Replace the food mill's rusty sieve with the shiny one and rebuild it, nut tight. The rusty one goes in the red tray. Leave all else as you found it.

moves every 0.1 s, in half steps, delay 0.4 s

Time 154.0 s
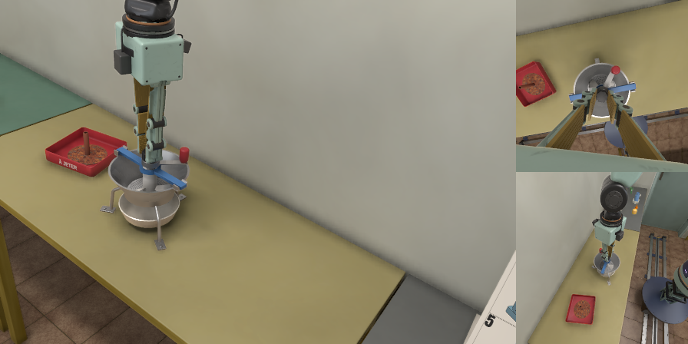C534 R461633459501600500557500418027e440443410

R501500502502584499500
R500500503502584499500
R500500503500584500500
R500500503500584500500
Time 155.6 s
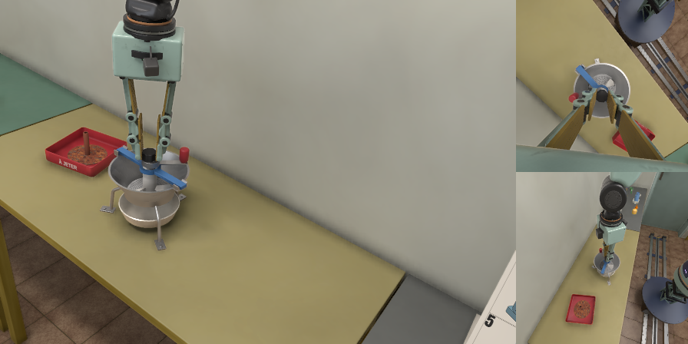C534 R461633459500600499400500509027e441444410

R500500503500586500500
R501500502500588497500
R502500503500588500500
R502500503500588500500
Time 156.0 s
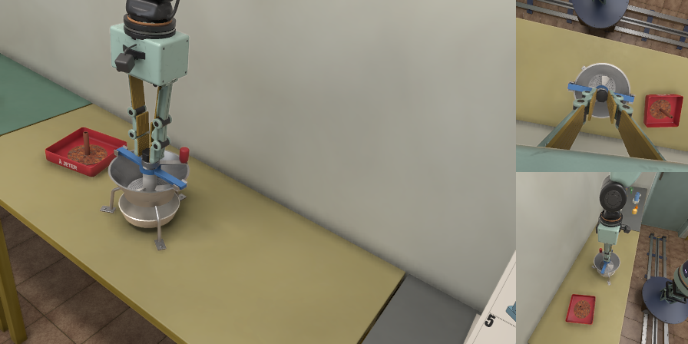C534 R461633459499600499425500566027e441444410

R501500502499588498500
R501500502499588498500
R501500502499588498500
R501500502499588498500
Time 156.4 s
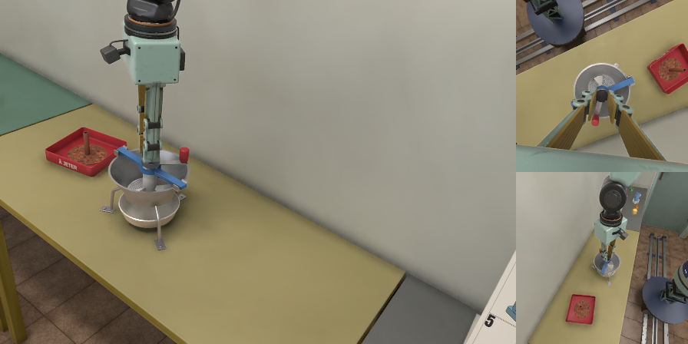C534 R461633459499600500478500598027e441444410

R501500502499586498500
R500500503500590500500
R501502502500576500500
R501502502500544500500
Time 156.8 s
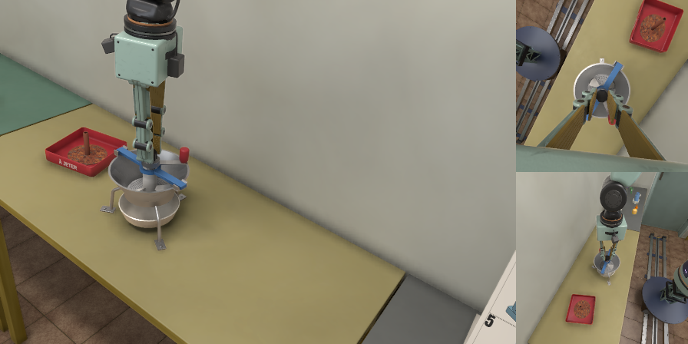C534 R461633459500600500537500593028e441444410

R501502502502518499500
hold
hold
hold
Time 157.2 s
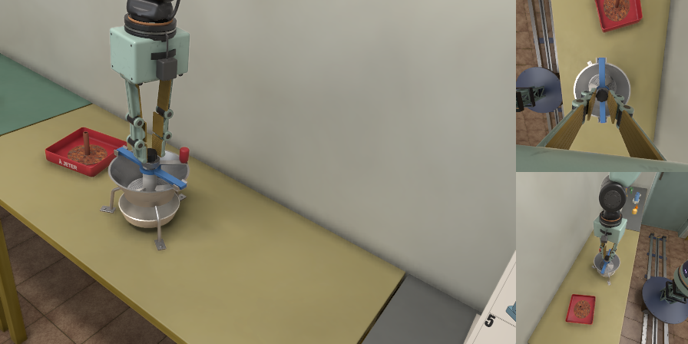C534 R461633459499600499575501567029e441444410

R500500503502504499520
hold
hold
hold
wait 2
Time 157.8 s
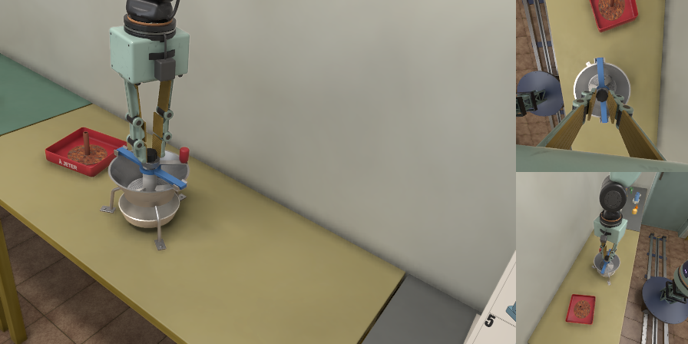C534 R461633459500600499575501566029e441444410

R500496500
R500484500
R500468500501500502540
R500450497503500500540
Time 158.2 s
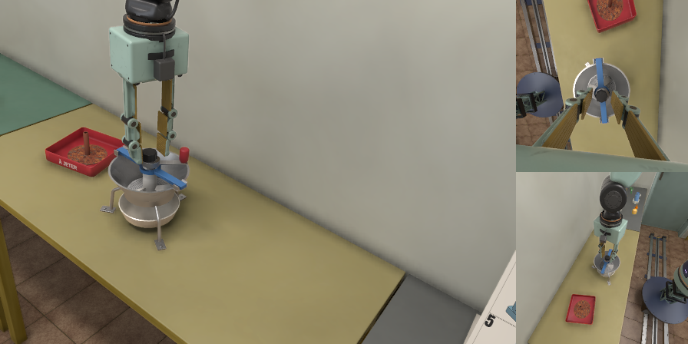C534 R461634459500600500577500564049e441444410

R499436496506500498540
R497424492509500496500
R493424487514500492500
R492428479519500492500
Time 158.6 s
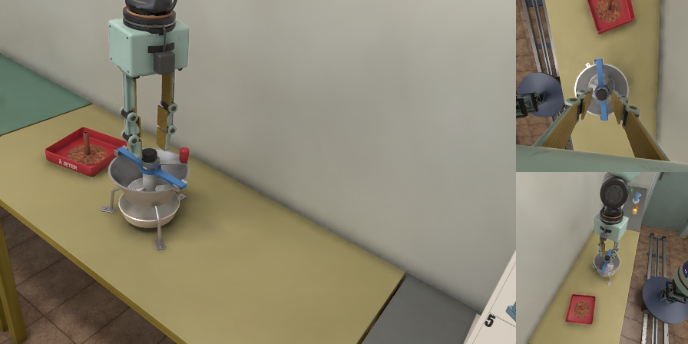C534 R461628459500600501577499564059e439440405

R487436472521500492500
R487448468521500492500
R485460466521500492500
R486468463519500492500
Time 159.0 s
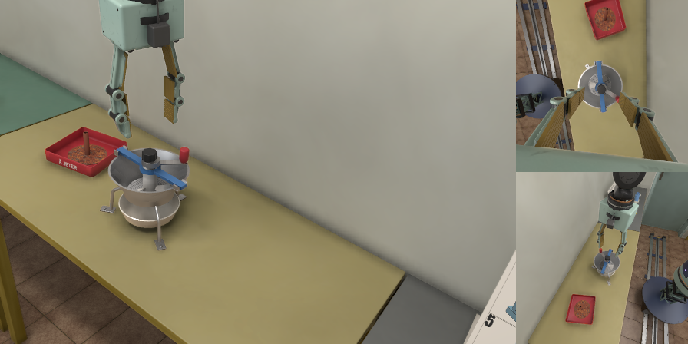C534 R460612456505599511576489564089e432428390

R490478465517500493500
R488488474515500494500
R492494481511500495500
hold
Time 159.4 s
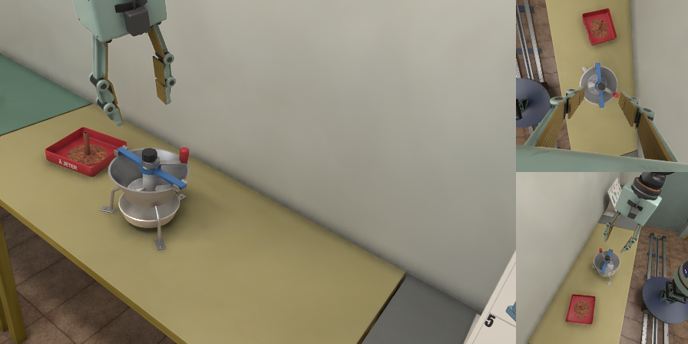C534 R457603449511596527575474561089e426418374

R499500498
hold
hold
hold
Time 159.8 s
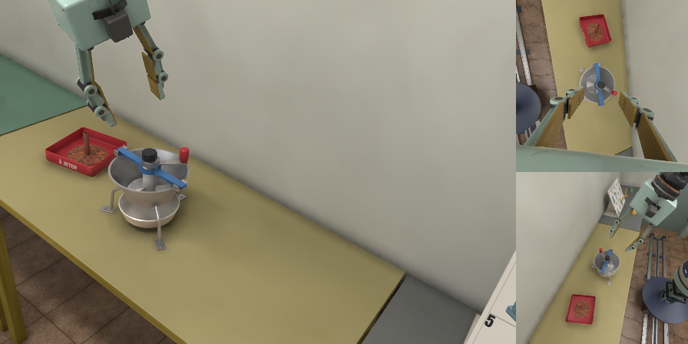C534 R455601445515592535574466558089e424416369

hold
hold
hold
hold
